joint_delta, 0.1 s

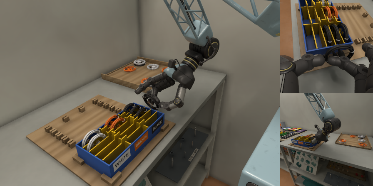R joints -16 53 -51 132 86 88 -92, 531 -15 935, 21 73 -65, 98 -20 10, 5, tips 0 -16 158, 30 94 176, 0 13 159, -30 98 175. Torso joints 550. Base. Camera 136 476 1339, 62 -62 -49, -73 -68 -5

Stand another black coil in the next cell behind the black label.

R527527532459450536459495t500506496i500501500m500490494r500500500 B500500500
